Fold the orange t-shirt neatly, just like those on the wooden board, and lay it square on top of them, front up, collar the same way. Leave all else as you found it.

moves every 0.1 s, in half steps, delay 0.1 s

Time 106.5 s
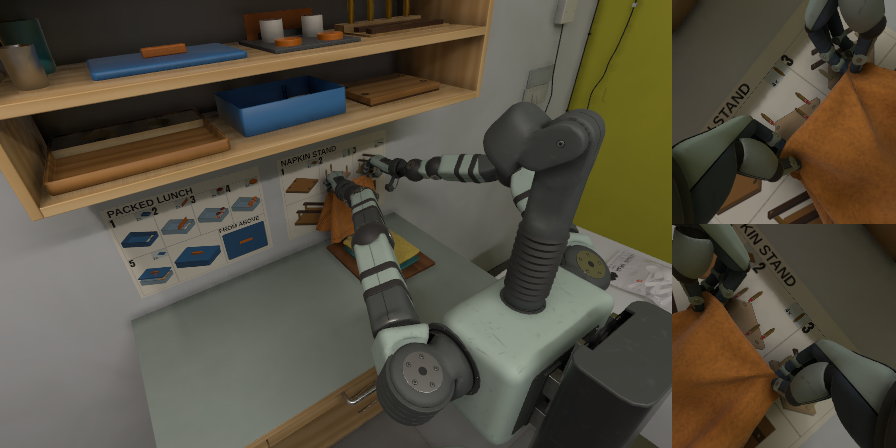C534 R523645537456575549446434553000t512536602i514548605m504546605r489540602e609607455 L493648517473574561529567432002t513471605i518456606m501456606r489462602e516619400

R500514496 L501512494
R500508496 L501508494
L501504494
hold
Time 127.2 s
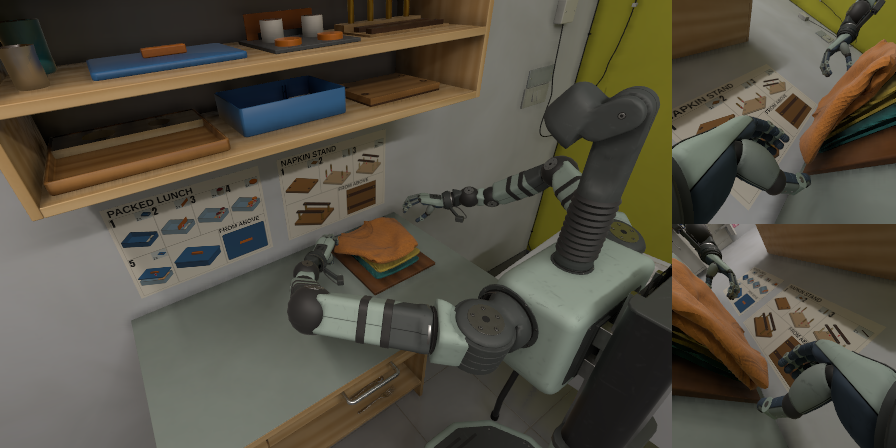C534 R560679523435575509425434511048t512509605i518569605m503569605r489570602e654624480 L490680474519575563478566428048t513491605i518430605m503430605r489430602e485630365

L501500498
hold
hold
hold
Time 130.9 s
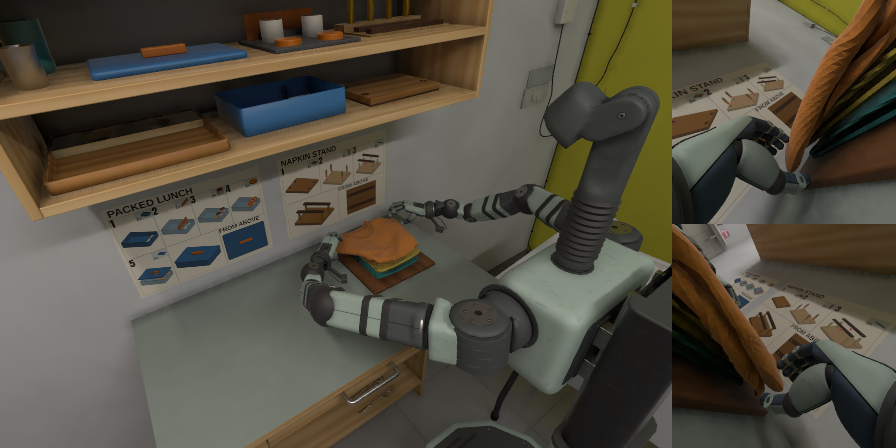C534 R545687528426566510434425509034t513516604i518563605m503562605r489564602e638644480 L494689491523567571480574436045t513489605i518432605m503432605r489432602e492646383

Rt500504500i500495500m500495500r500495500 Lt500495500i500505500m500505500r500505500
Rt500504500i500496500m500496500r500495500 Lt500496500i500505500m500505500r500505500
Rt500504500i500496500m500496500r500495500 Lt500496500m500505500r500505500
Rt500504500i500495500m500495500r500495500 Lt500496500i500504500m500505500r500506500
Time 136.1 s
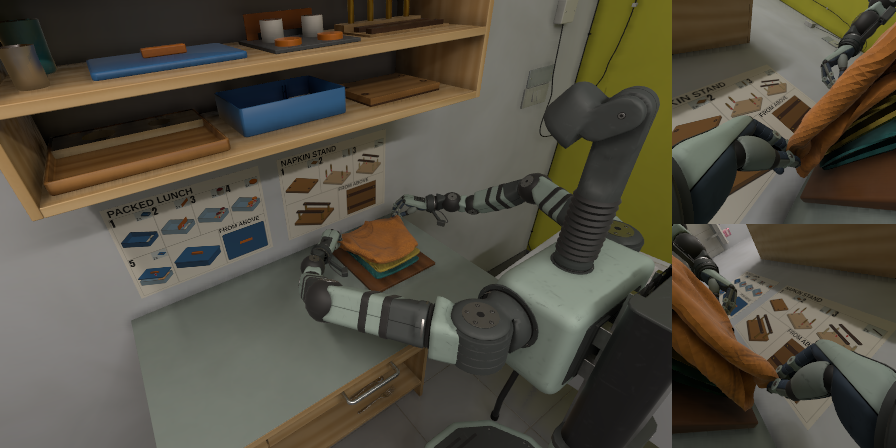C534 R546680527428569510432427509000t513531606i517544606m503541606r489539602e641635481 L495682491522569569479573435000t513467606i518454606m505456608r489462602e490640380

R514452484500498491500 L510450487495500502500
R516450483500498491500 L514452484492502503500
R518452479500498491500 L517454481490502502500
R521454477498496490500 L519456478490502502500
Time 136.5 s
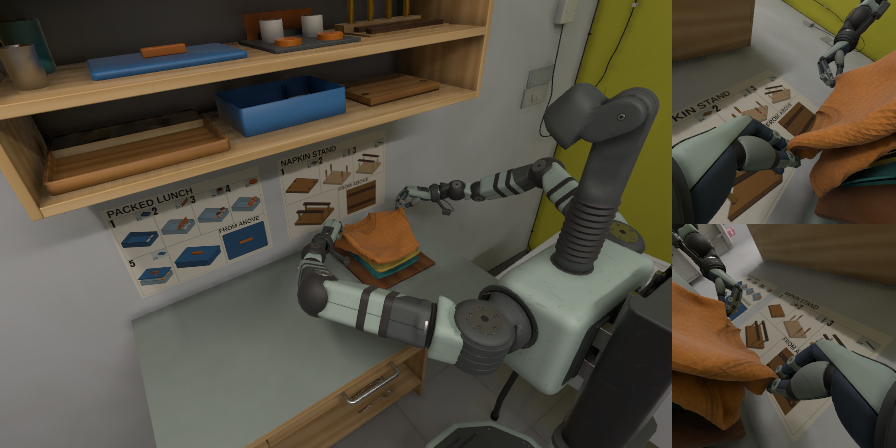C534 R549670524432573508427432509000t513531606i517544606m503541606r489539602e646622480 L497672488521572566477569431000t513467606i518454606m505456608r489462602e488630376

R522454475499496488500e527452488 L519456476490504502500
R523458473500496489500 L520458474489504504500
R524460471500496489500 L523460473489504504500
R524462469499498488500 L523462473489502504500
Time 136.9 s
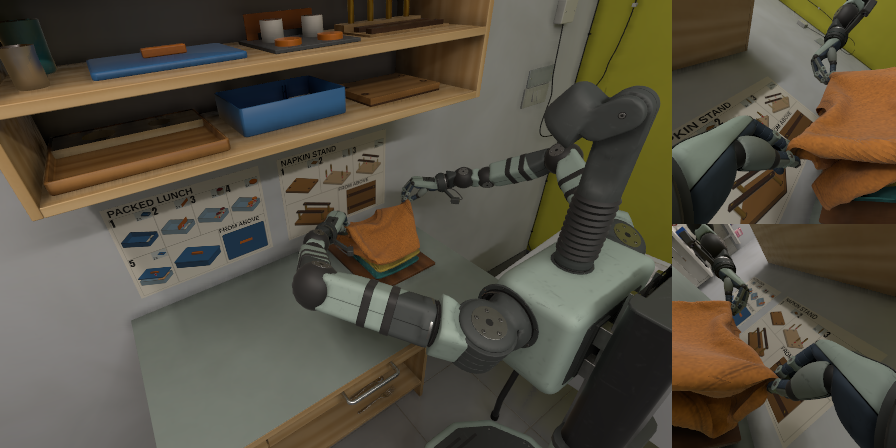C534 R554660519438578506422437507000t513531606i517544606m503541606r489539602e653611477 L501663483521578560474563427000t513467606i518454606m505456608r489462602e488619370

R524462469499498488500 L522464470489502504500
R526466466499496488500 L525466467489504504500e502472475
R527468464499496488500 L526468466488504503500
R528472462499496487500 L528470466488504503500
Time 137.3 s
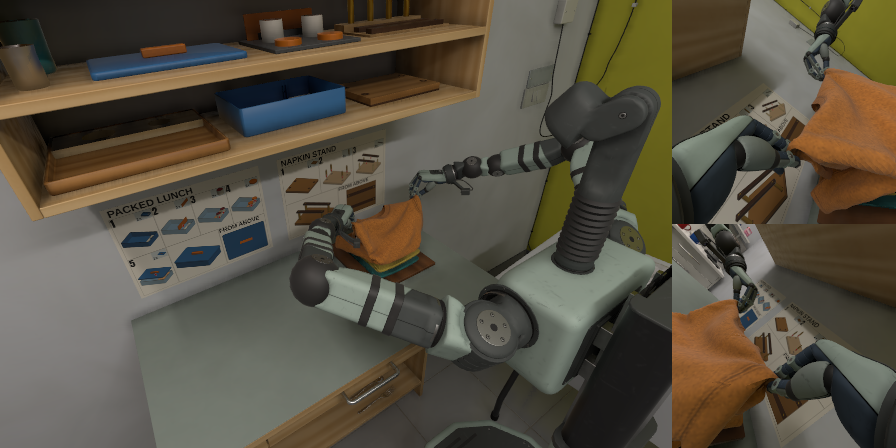C534 R559653512445583504417444506000t513531606i517544606m503541606r489539602e659600473 L506655477519583553471556423000t513467606i518454606m505456608r489462602e488611364

R528476462501498487500 L529476464489502504500
R528480462500498489500 L528480462489502504500
R528482460500496491500 L528482462490504502500
R528486462500496491500 L527486464492504503500
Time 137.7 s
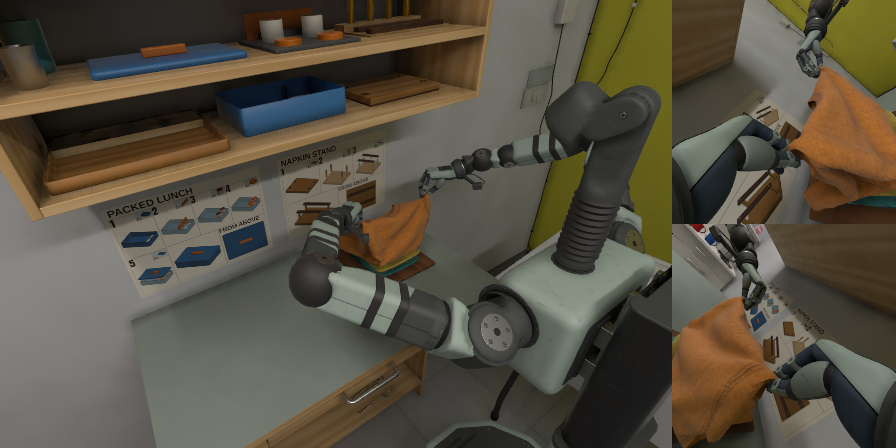C534 R565648503452588503412452505000t513531606i517544606m503541606r489539602e665592466 L512650468518588545468548419000t513467606i518454606m505456608r489462602e490605358

R527488464500496491500 L526488466494504504500
R523492467499498493500 L524490471495502502500
R519494471500498496500 L520494474493502501500
R516496479500498496500 L513496480
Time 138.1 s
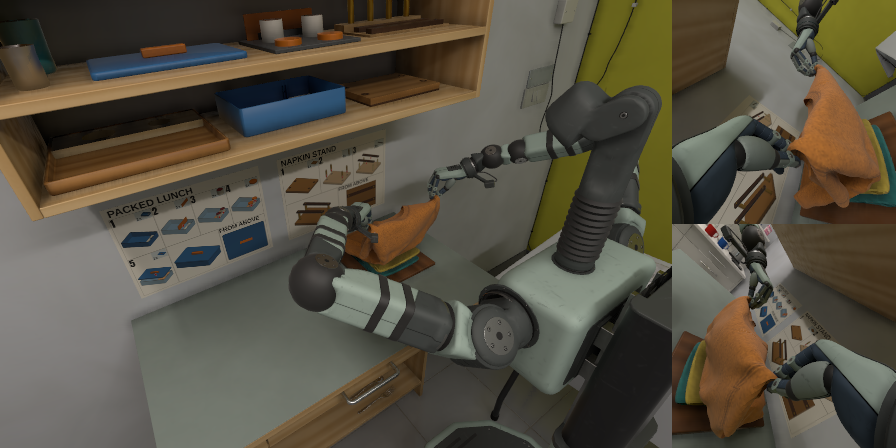C534 R571645496457590501410457503000t513531606i517544606m503541606r489539602e670588461 L517648461517590540465544417000t513467606i518454606m505456608r489462602e491602353

R511498485 L509498484497502501500
R506498492 L506498492
hold
hold
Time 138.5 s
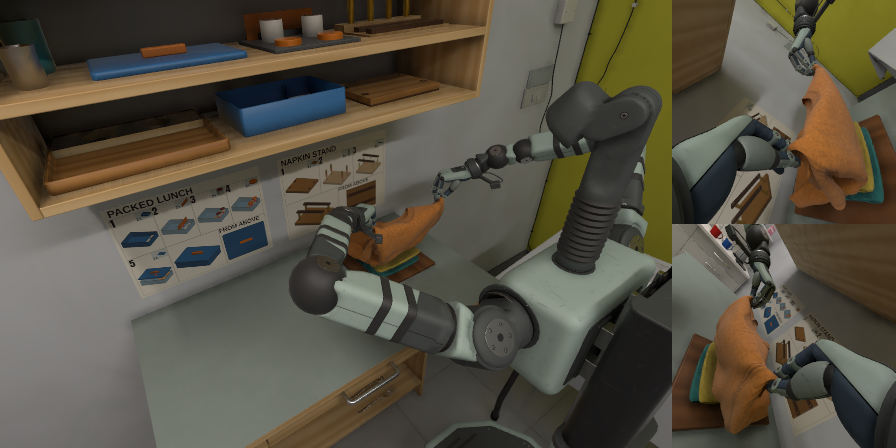C534 R573645492459591501409459502000t513532606i517544606m503541606r489539602e672586459 L519648458517591538463541417000t513467606i518454606m505456608r489462602e491601351

hold
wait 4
R505500493501500498500 L505500493499500502500
R510500487 L510500487497500501500
R516500479499500497500e514502493 L515500480497500501500
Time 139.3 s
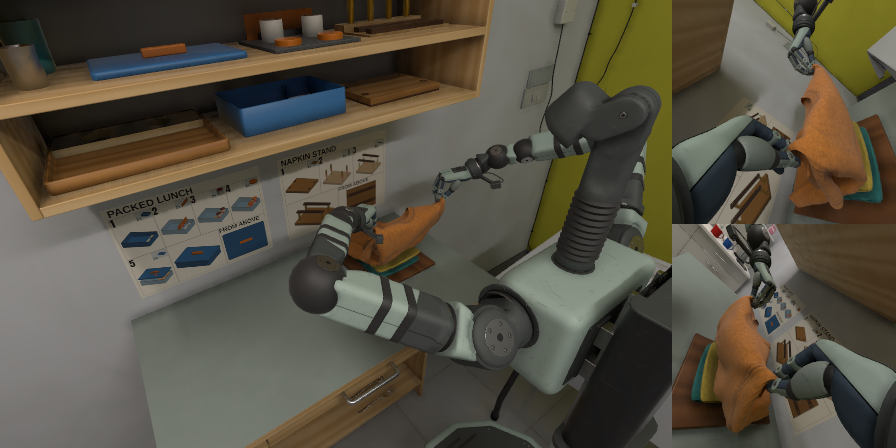C534 R574645492460592501408460502000t513532606i517544606m503541606r489539602e672586459 L520648457516591537463540416000t513467606i518454606m505456608r489462602e491600351

R518502473500498496500 L520500474497502501500
R523504467500498496500 L523504468495502502500
R528508462500498496500 L524508465495502502500
R529512458501496494500 L528510462495502502500
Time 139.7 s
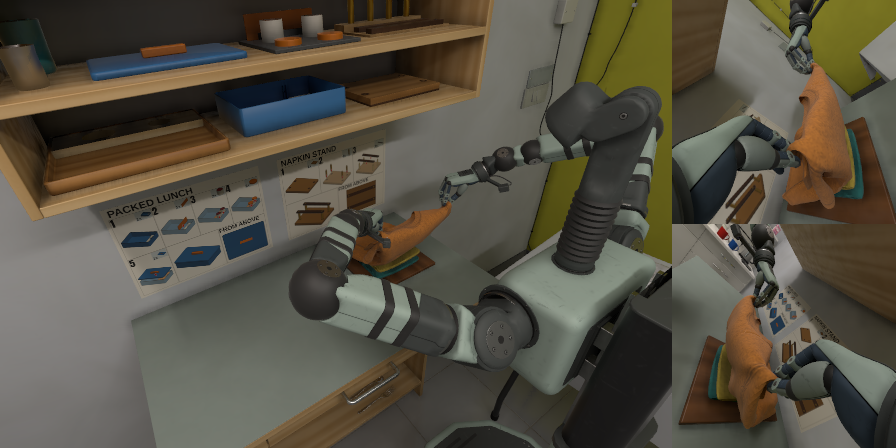C534 R578646485463593500407463501000t513532606i517544606m503541606r489539602e676586456 L524649451515593534462537415000t513467606i518454606m505456608r489462602e492600347

R529514458501496494500 L528512460495504502500
R528516460501498494500 L528516460494504504500
R528520460499498493500 L528520462494502504500e497508486
R528526460499496493500e530520496 L527524464495502502500
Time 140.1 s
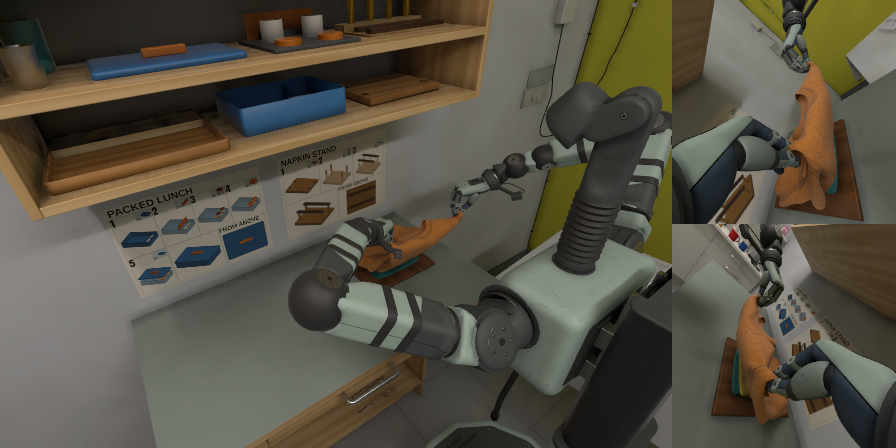C534 R584650477467594500406467499000t513532606i517544606m503541606r489539602e682585451 L530653443514594530459533415000t513467606i518454606m505456608r489462602e492600342

R528532460501496494500e546550509 L527530464493504501500
R527536464501498494500e542554514 L525534467492504503500
R524536469501498494500e527540512 L524536469494502504500
R519538471501496492500e513524510 L521538472494502504500
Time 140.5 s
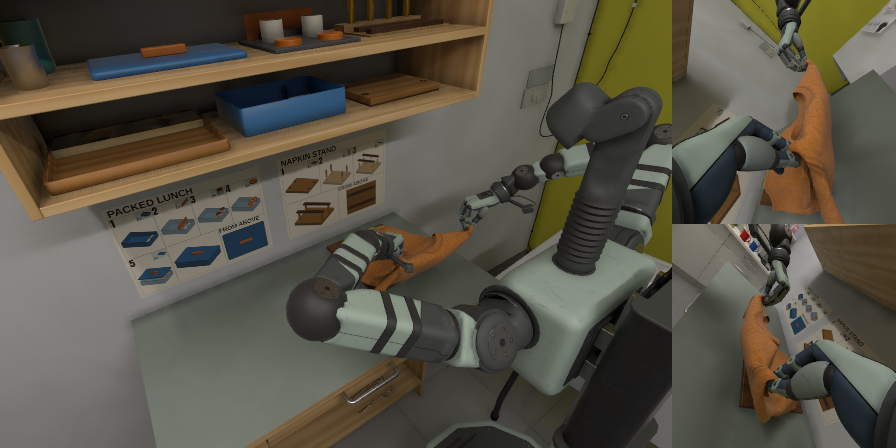C534 R590658468471596499404471497000t513532606i517544606m503541606r489539602e690593452 L535660435512596525457528414000t513467606i518454606m505456608r489462602e491603340

R516540472501496492500e503512508 L516540474494504504500
R515544476499498493500 L514542478495504502500
R516548479499498493500 L513544480495502502500
R514550482501498494500 L512548481492502503500
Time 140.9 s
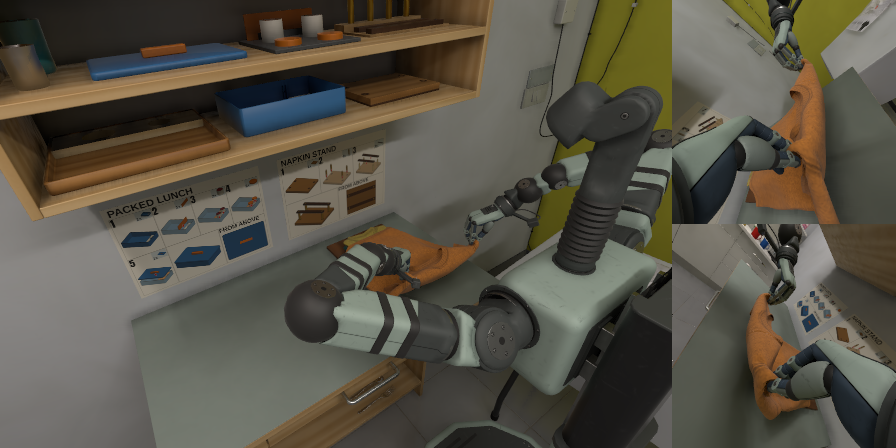C534 R594668463477597498403477495000t513532606i517544606m503541606r489539602e692597454 L539669430511597521454524414000t513467606i518454606m505456608r489462602e490604341

R512550483501498494500 L511548485494502504500
R508552486501498494500 L509550489494504504500
R507552490501496494500 L507550490494504504500
R502548495501496494500 L505546493495502502500
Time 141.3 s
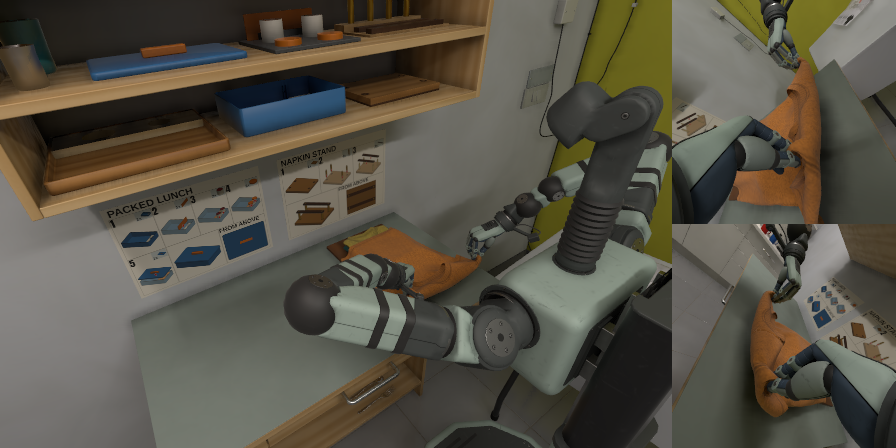C534 R596680460482598498402482493000t513532606i517544606m503541606r489539602e689600458 L541681427509598516452518414000t513467606i518454606m505456608r489462602e489606346

R502544496500496496500 L502542496497504503500
R501538498502496496500 L502538496497504501500
R501530498 L502532496497502501500
R501524498501498498500 L501522498499502502500
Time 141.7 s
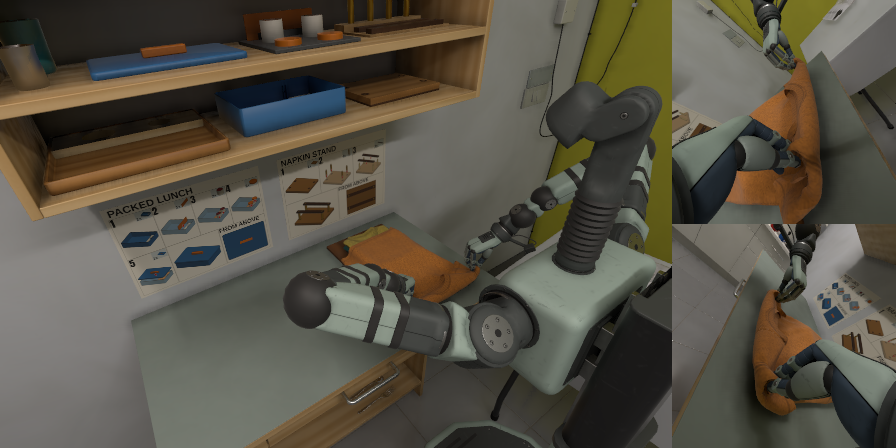C534 R596689460486599499402485490000t513532606i517544606m503541606r489539602e684602463 L541690427508599512449515415000t513467606i518454606m505456608r489462602e488609351

R501516498 L501514498499502502500
R503508499 L501506498
hold
hold
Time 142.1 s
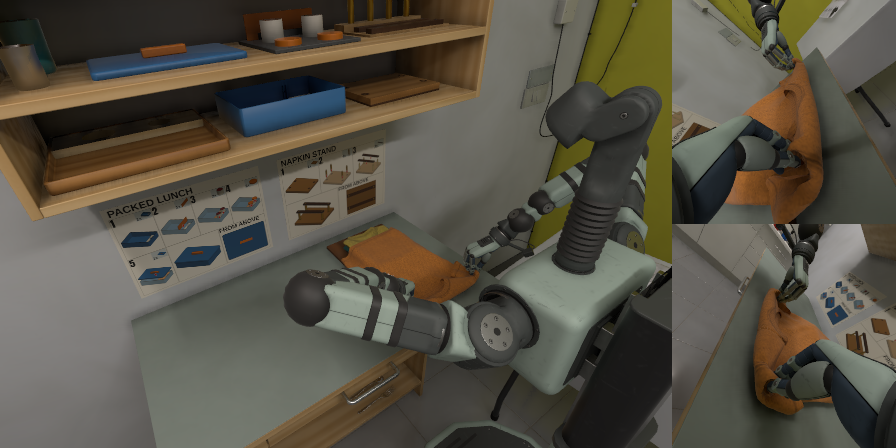C534 R597693460486599498402486489000t513532606i517544606m503541606r489539602e682604466 L541693427507599512448514415000t513467606i518454606m505456608r489462602e487611354

R501498498
hold
R501498498
R500492500 L498494499
R499486502 L497486501503498499500
R498480504499500502500 L497478503
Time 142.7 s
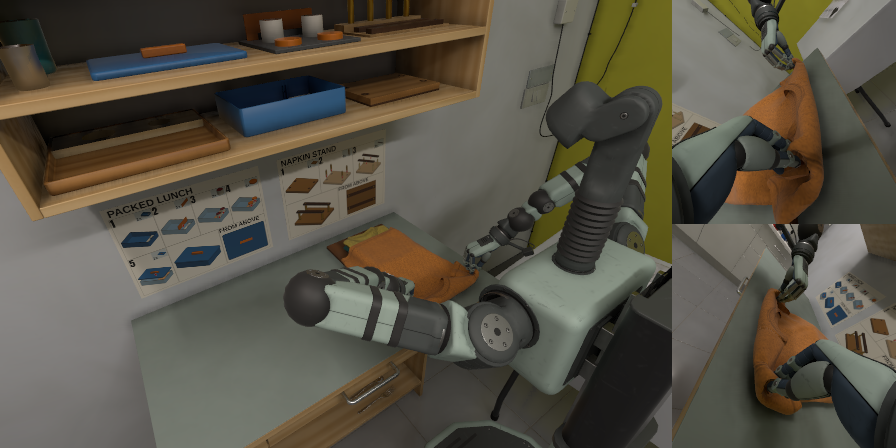C534 R596692460486599498402486489000t513532606i517544606m503541606r489539602e682604465 L541692427507599512449514415000t513467606i518454606m505456608r489462602e487610353

R495472507500502504500 L497472503503498497500
R494466508499504506500 L496466505505498498500
R494460508499504506500 L495460507505498498500
R493454512499502506500 L495454507506496496500
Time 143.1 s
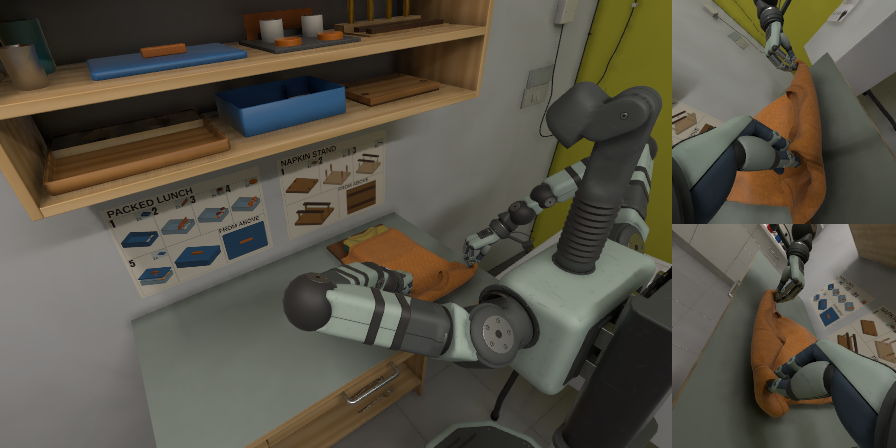C534 R595685462482598498402482491000t513532606i517544606m503541606r489539602e684602463 L540685428509598516450518415000t513467606i518454606m505456608r489462602e488609350

R493448512499504506500 L494448508506496496500e503494473
R493444512500504509500 L492446508506496496500
R493442512500504509500 L492442508509494495500
R495442511500504511500e524502480 L494442508511494494500
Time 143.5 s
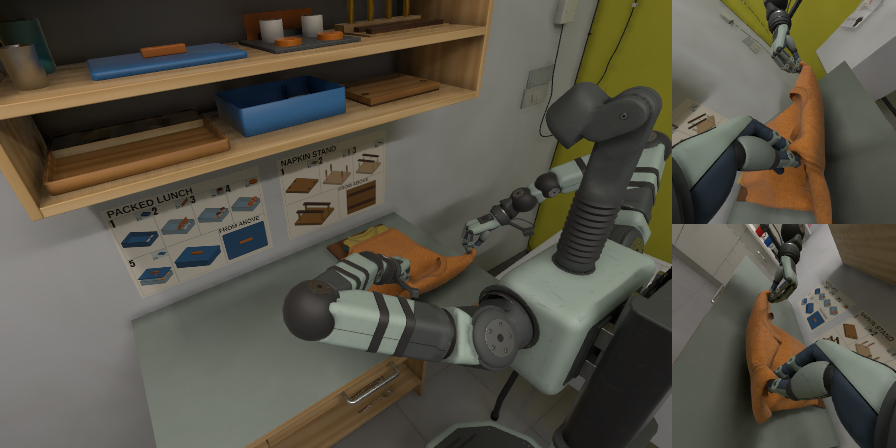C534 R593673465476597499403476494000t513532606i517544606m503541606r489539602e689599458 L538674431511597521454524414000t513467606i518454606m505456608r489462602e489607343

R495442511501506513500e530512482 L494442508513494495500
R495442511500506515500e532526486 L492442508513494495500
R496440509500506515500e539554495 L492444508516494494500
R496440509501506518500e537570501 L494444508517494492500
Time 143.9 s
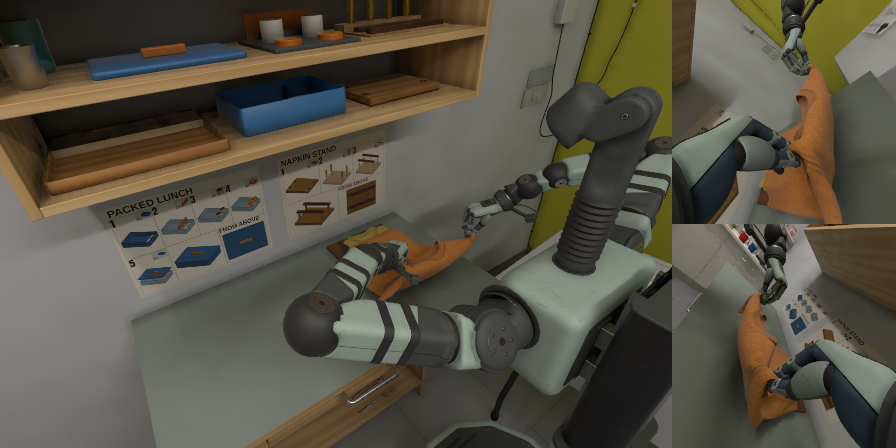C534 R591660468467594500406467498000t513532606i517544606m503541606r489539602e695602454 L536661433514594531459534415000t513467606i518454606m505456608r489462602e490607336

R496440509501506518500e525560502 L495442507517494492500
R497442507502506516500e517546501 L493442506516494494500
R498442505502506516500e511536500 L493442506516494494500
R496440505501506518500e508530501 L493442506516494494500
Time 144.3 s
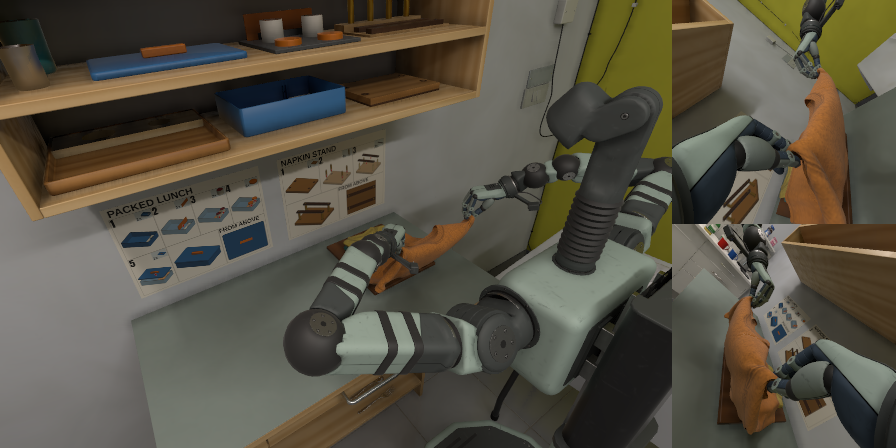C534 R590647470454589502411454502000t513532606i517544606m503541606r489539602e702615454 L535648435517588543465547419000t513467606i518454606m505456608r489462602e490610330

R495440507499506517500e505522502 L495442507516494494500
R497442507499506517500e502516501 L495442507516494494500
R498442505501506518500e502514501 L496442505517494492500
R498440504501506518500e501510503 L497442503516494494500e499510493
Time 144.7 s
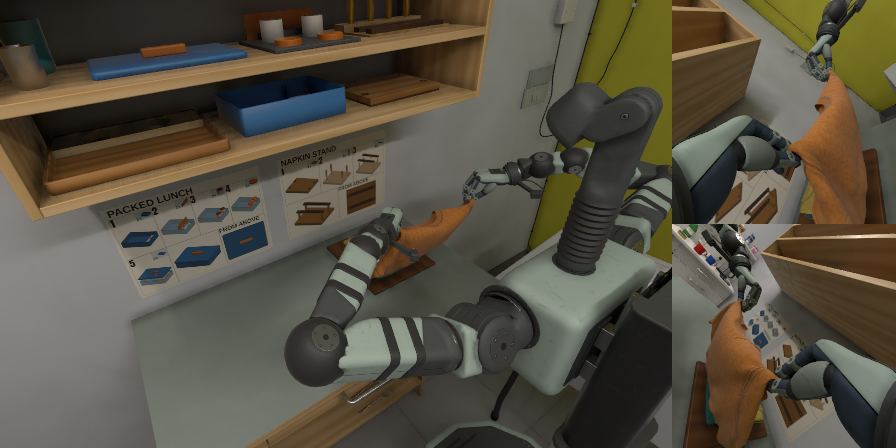C534 R588634472443582504418443507000t513532606i517544606m503541606r489539602e703621454 L534635437520582554472558423000t513467606i518454606m505456608r489462602e491611327

R498440504502504516500e499504502 L497442503515496496500e497510497
R498440505504504517500e497502503 L494444504516496494500
R496440505504504517500e498500504 L496444505516496494500
R497440503502504516500 L497442503515496496500
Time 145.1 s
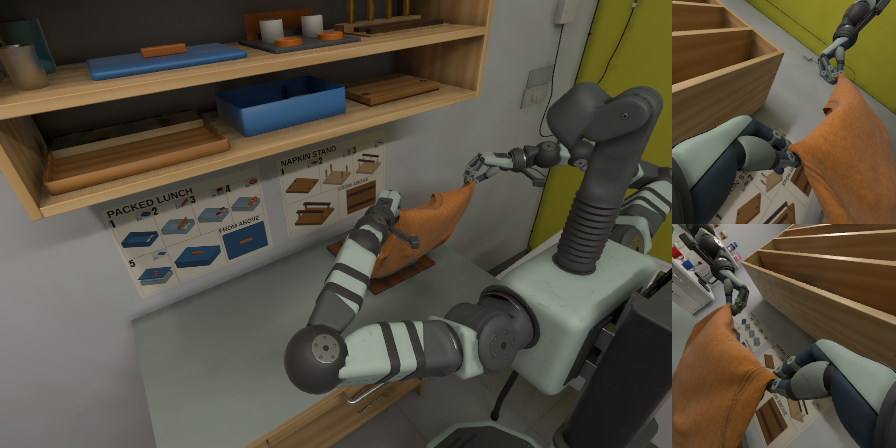C534 R587620474433574508426433508000t513532606i517544606m503541606r489539602e703622455 L533622439521574564477568430000t513467606i518454606m505456608r489462602e491613326

R499442502502504516500 L497442503517496496500e499502502
R499442502504504517500 L497444501517496496500e498504504
R498444504502504516500 L497446501515496496500
R497450501503504514500 L497452501512496497500
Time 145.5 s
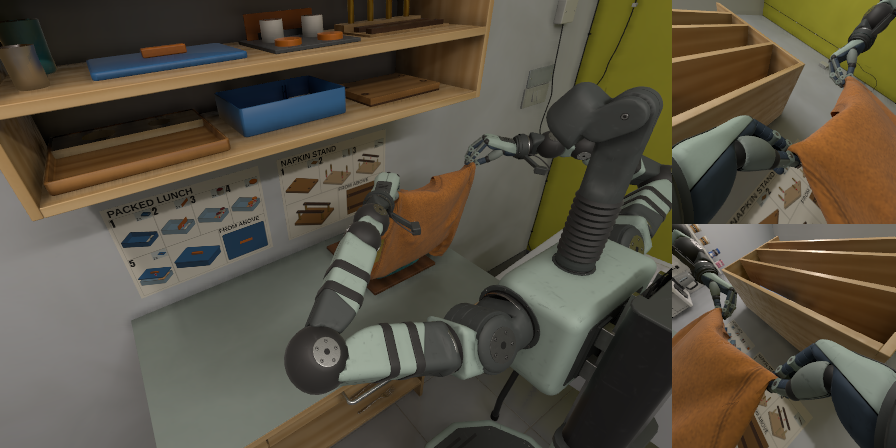C534 R587607475425565511435424509000t513532606i517544606m503541606r489539602e703621455 L532609440521565573481576438000t513467606i518454606m505456608r489462602e491612326

R500456500501504512500 L499458502511496496500
R500462500502502510500 L500464500510498498500
R500470500500502509500 L500470500508498497500
R500478500501502507500 L500476500505498498500
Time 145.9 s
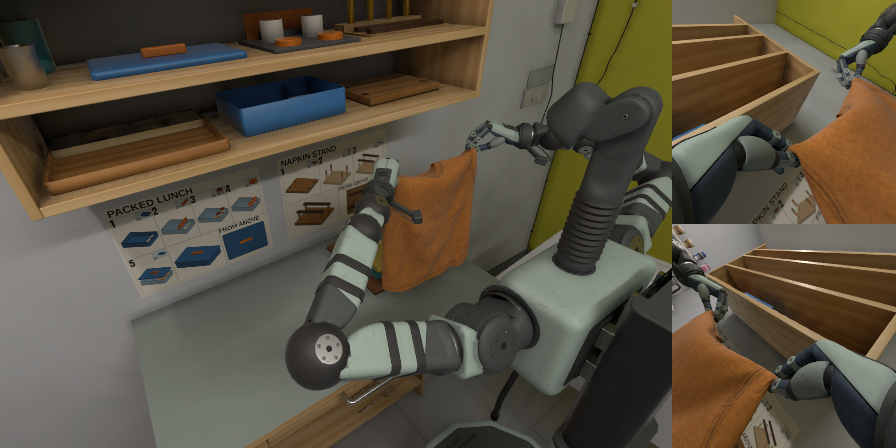C534 R586598476420559514442419510000t513532606i517544606m503541606r489539602e702618455 L532600441521558578484581444000t513467606i518454606m505456608r489462602e491611326

R501482498502500505500 L501482498504498500500
R501490498
hold
hold
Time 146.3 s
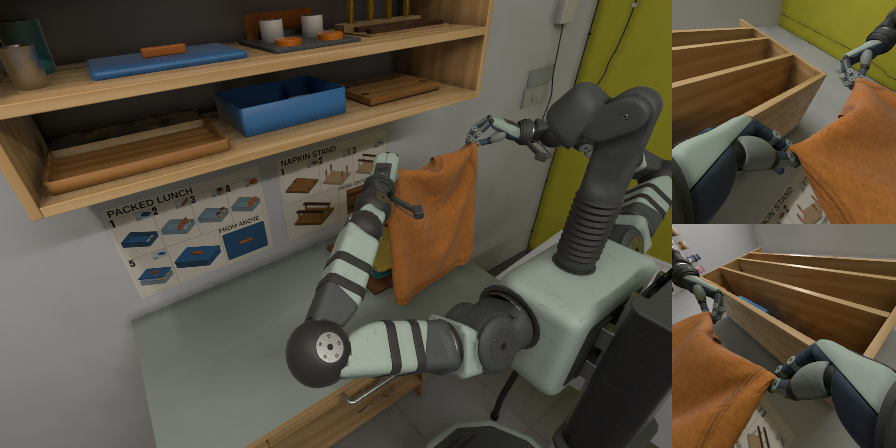C534 R586595476418556515445417509000t513532606i517544606m503541606r489539602e702618455 L531597441521556580486583446000t513467606i518454606m505456608r489462602e492610326

hold
hold
hold
L500500496
